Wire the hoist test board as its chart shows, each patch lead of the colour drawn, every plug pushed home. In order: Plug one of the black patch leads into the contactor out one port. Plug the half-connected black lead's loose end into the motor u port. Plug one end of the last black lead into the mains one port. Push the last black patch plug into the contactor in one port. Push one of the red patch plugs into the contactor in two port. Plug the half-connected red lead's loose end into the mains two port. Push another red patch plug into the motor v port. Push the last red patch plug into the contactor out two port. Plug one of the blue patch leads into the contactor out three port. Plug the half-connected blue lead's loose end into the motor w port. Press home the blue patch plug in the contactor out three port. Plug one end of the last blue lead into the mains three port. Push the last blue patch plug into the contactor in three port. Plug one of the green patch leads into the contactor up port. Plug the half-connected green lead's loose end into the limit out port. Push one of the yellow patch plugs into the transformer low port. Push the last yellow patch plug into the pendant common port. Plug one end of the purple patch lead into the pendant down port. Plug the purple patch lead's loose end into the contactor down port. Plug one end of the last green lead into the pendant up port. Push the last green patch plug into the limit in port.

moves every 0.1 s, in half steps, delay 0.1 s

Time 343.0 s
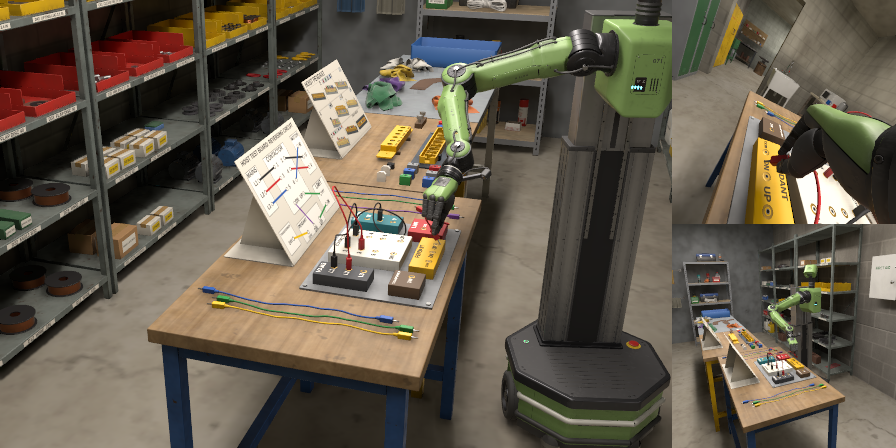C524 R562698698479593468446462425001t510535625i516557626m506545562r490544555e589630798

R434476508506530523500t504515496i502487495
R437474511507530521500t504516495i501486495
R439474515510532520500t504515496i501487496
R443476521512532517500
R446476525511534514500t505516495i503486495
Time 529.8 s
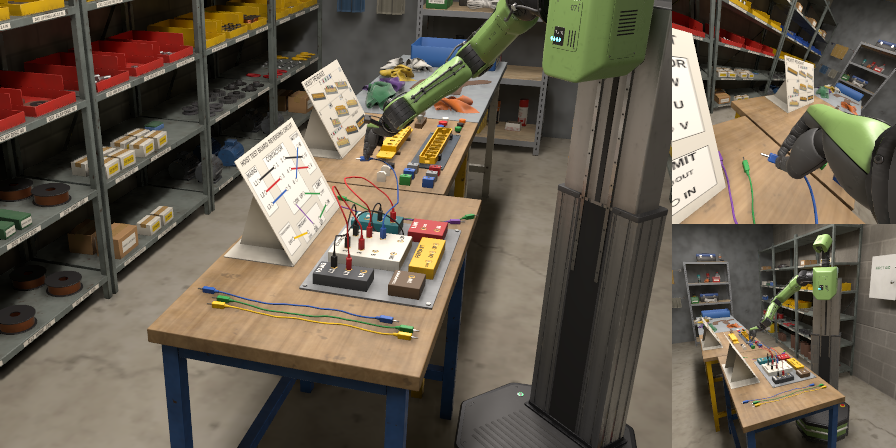C524 R526681795474595517489479597000t515540623i517553623m507545563r490543556e600611795

R498498496
hold
R500500498
hold
hold
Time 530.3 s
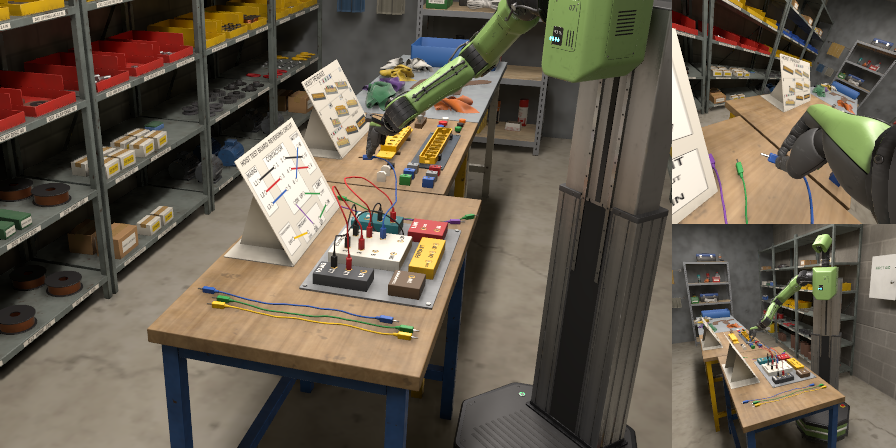C524 R527681795474595517490479597000t515540623i517553623m507545563r490543556e601611796

R502500500500504500500
R504500498500508502500
R506502496498512504500
R508504496498514504500
R510506498498514502500
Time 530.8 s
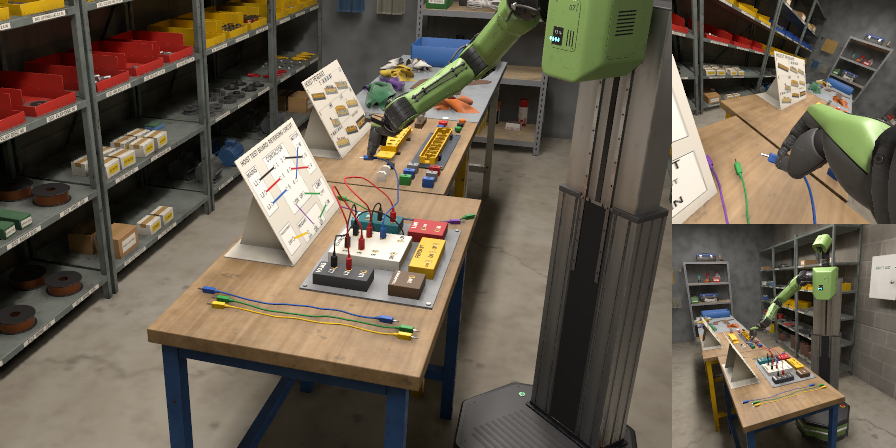C524 R528682795473595519498480598000t515540623i517553623m507545563r490543556e601613794

R510506498498516502500
R510508498498518504500
R510510496498518504500
R512514495498518504500
R514516493496520504500
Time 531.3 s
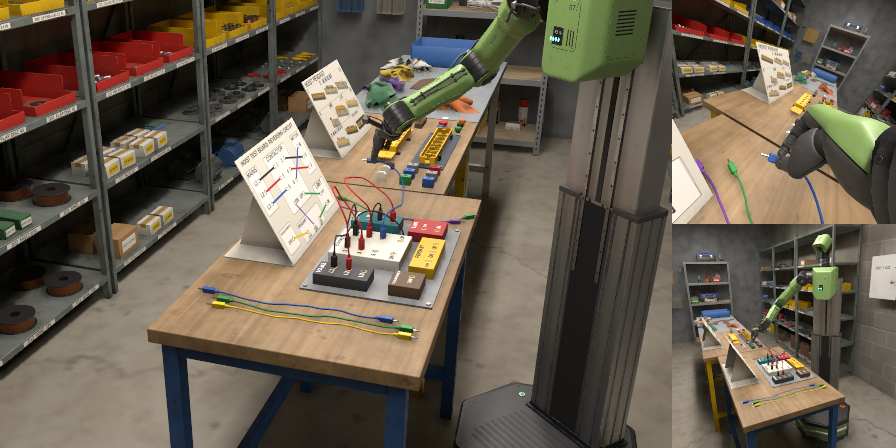C524 R531685794473594521513482597000t515540623i517553623m507545563r490543556e601617790

R514518493496520504500
R514522491496520502500
R516524491496518500500
R516528493496516500500
R518528493496516500500
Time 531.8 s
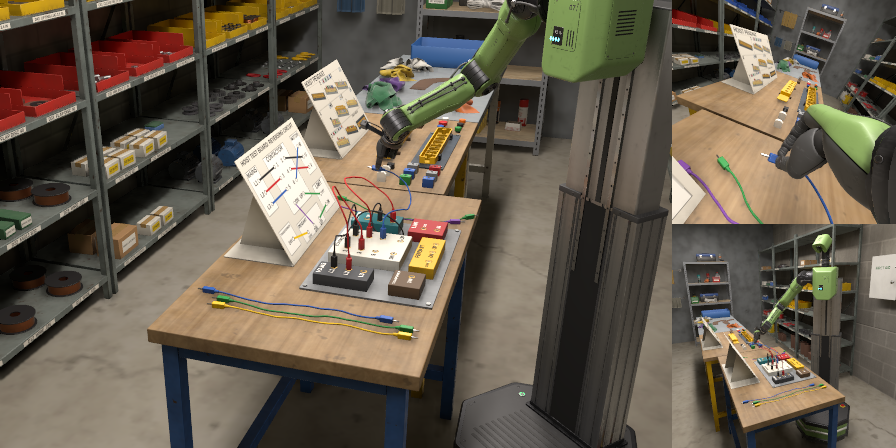C524 R534691792475594522530486594000t515540623i517553623m507545563r490543556e602622785

R520530493498514498500
R522532495498512496500
R522536495498510494500
R520542495496508494500
R516546495494504496500
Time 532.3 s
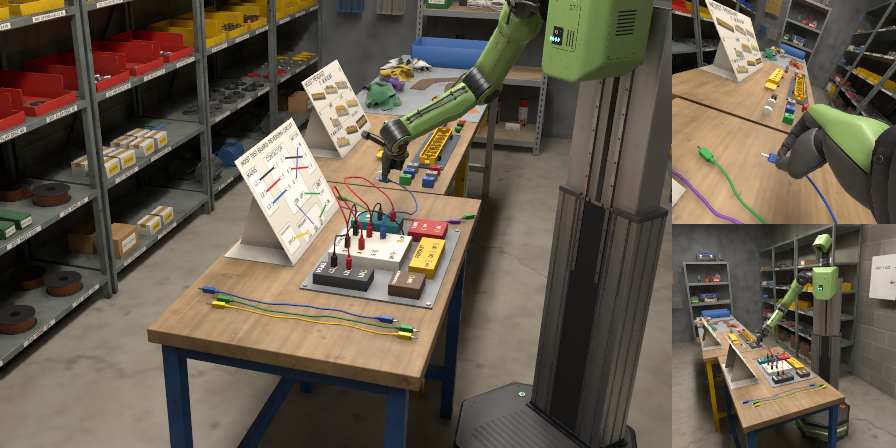C524 R540700791481596522540487591000t515540623i517553623m507545563r490543556e602627779

R512546495492500500500
R508546496492498502500
R508542498492500502500
R506536500494500500500
R504530500496500500500
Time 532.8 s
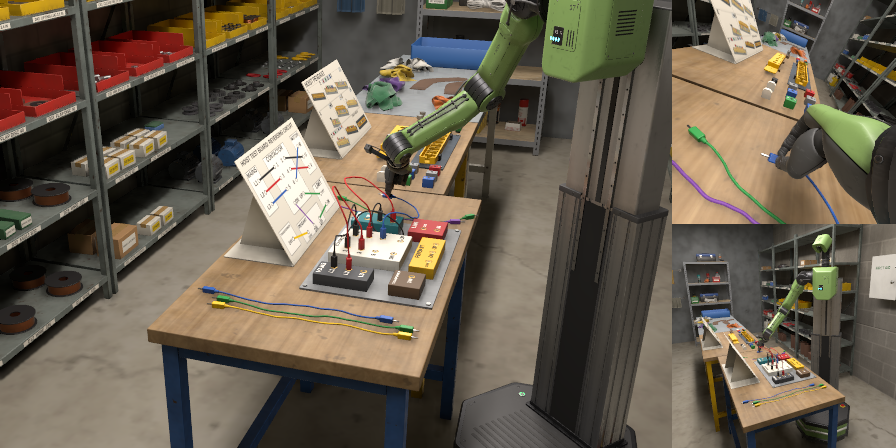C524 R542711790481597515540494591000t515540623i517553623m507545563r490543556e603630775

R502524500496500500500
R500520500496500500500
R500518500
R500514500498500500500
R500512498498500500500
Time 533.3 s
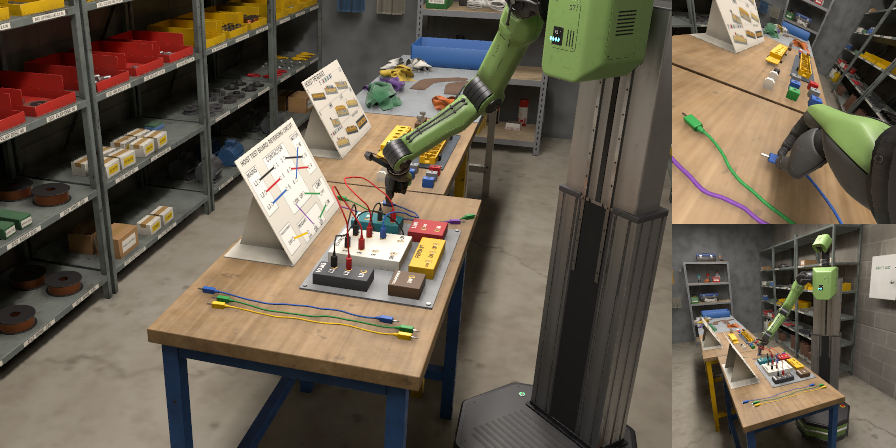C524 R543717791481597512540496592000t515540623i517553623m507545563r490543556e602631773

R500508498
R500506500
R500506500
hold
hold
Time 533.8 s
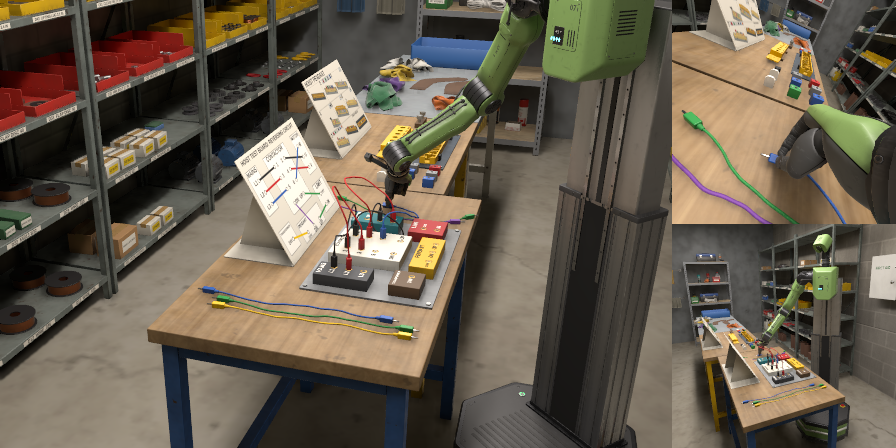C524 R542717790481597512540497592000t515540623i517554624m507545563r490543556e602631772

R498500500
hold
hold
hold
R500500500
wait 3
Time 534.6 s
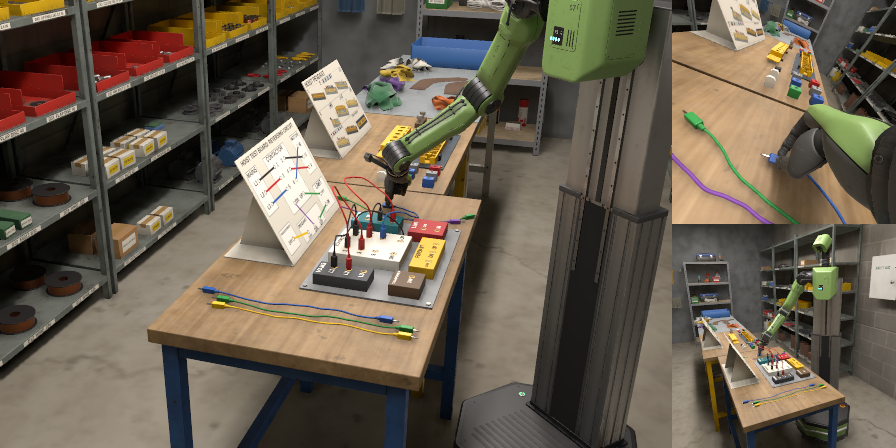C524 R542717790481597512540497592000t515540623i517554624m507545563r490543556e602631772

hold
R502504500t502515494i502486494r500500501
R502506498t501504498i500496498m499500503r500499504
Rt501492501i499508501m500497507r500500507
R502502500t500487502i498512502m500499506r500498509
R502500500t500485502i498513502
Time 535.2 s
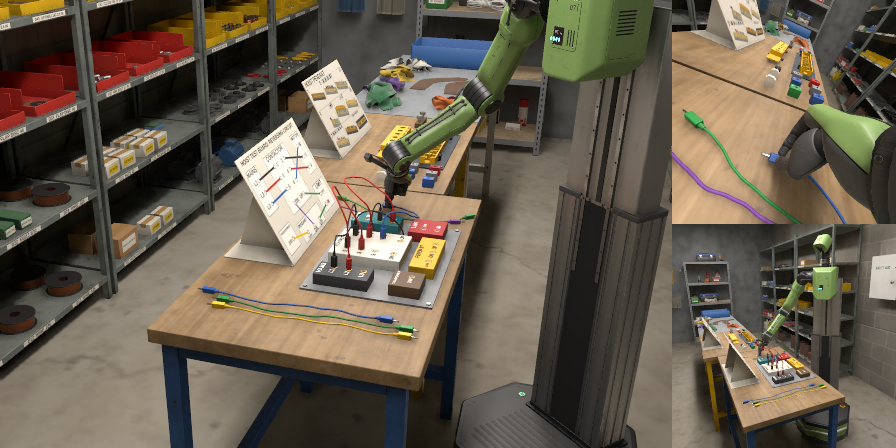C524 R542718790481597511540497592001t515535623i516560624m507543569r490542563e602632772

R500496502t499488501i499508501m500500502
R500492500t500496500i500502500m499500502
R500490500502500500500t500501500
R500490500m500500502
R500490500502500500500m500500502
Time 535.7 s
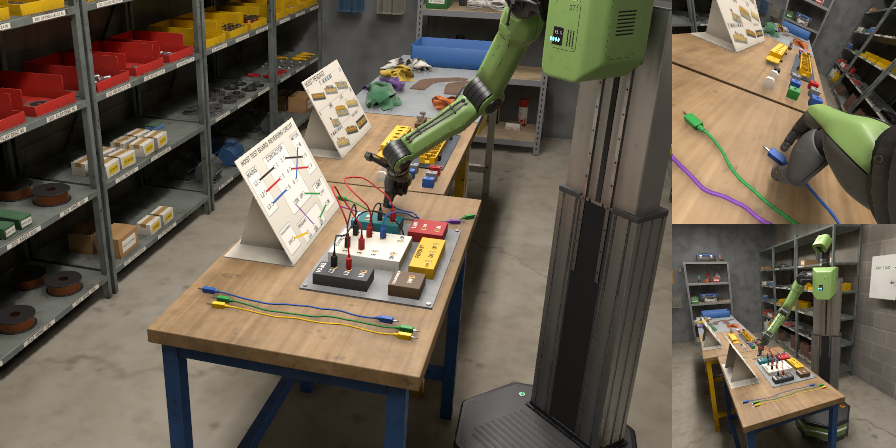C524 R542716790481597512540496592014t515526624i515567625m506543571r490540566e602631773

R500488500m500500502
R500488500502500500500m500500502
R502486498502500500500
R502486498502500500500
R502484498502500500500
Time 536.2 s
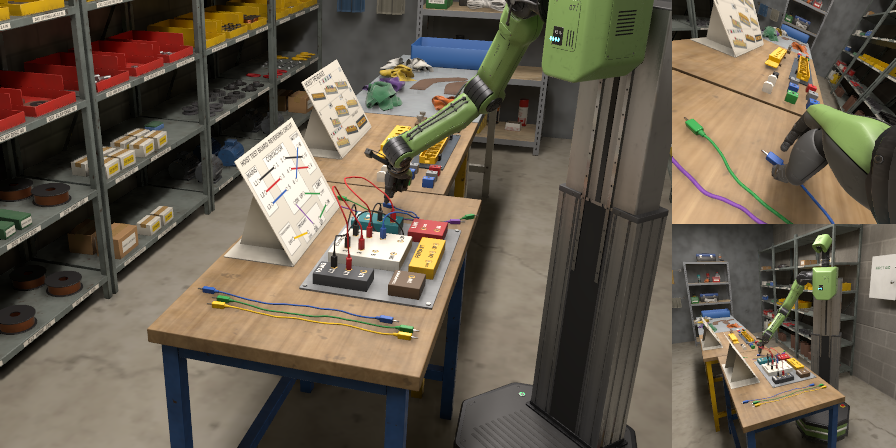C524 R543713790481597514540495591013t515527624i515567625m506543574r490540566e603630775

R502484500502500500500
R504482498502500500500
R504482498502500500500
R504482498502500500500
R504484498502500498500
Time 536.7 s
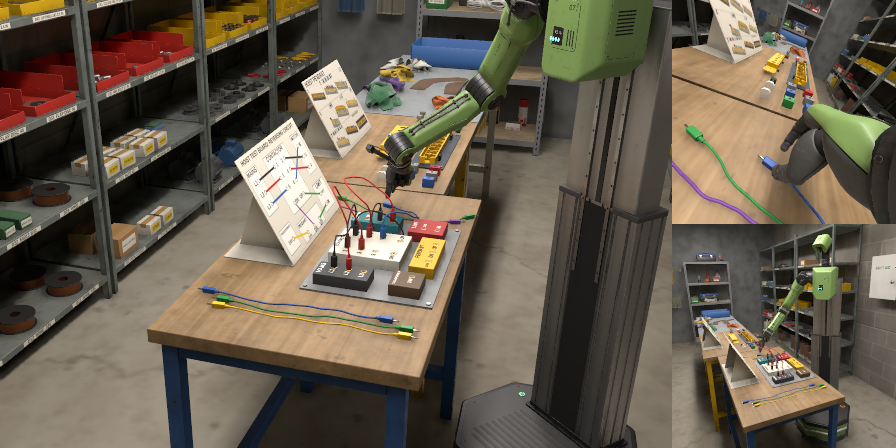C524 R543708790481597517540492591013t515527624i515567625m506543574r490540566e605629777

R506484498502500498500
R506484496502500498500
R506486498502500500500
R504486498502500500500
R504488498
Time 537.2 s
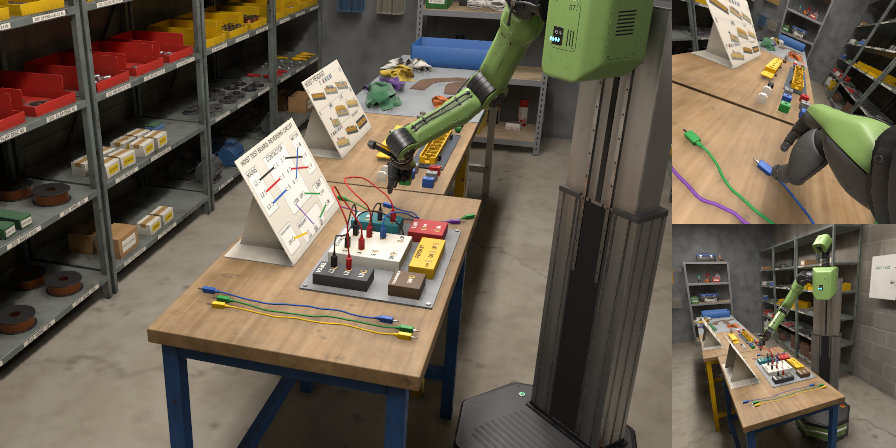C524 R545704789481596519540490591013t515527624i515567625m506543574r490540566e606628778

R504488498502500498500
R504490498
R502492498
R502494498502500500500
R502494500
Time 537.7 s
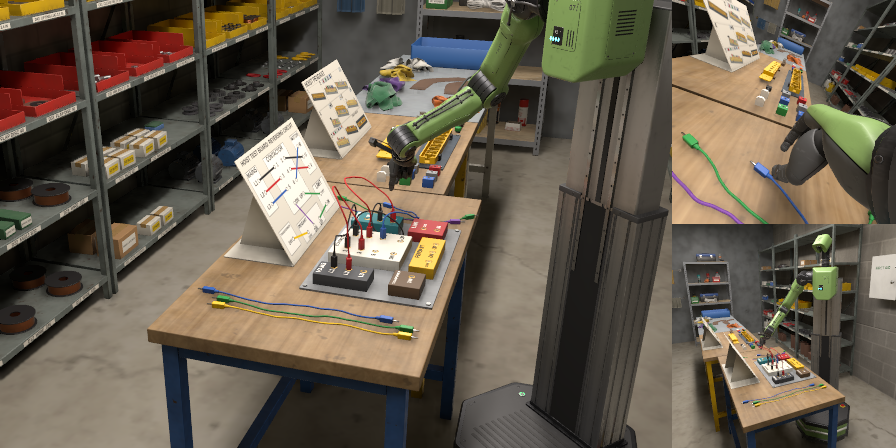C524 R546702789482596520540488591013t515527624i515567625m506543574r490540566e606628779

R502496500
hold
hold
R506502500500496496500
R510504498500490490500
R514504497497486486500
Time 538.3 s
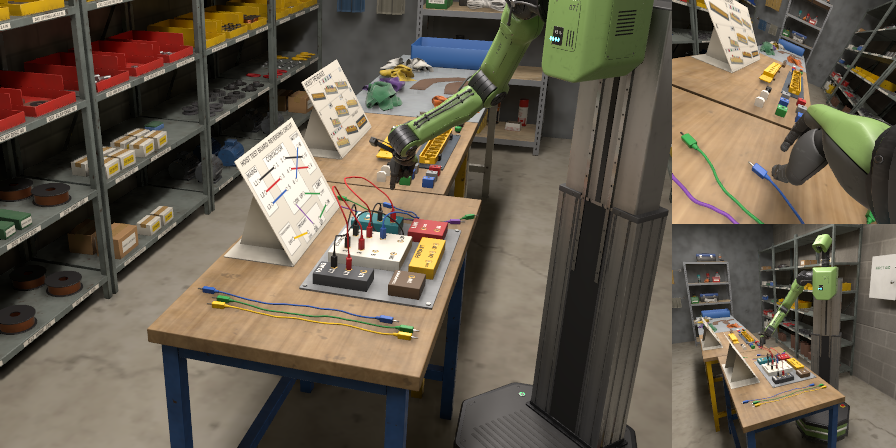C524 R547702789485597519536487592013t515527624i515567625m506543574r490540566e607628780

R518504499497482484500
R520504499497480480500
R522504499497478478500
R524506499497478478500
R524506499497476478500
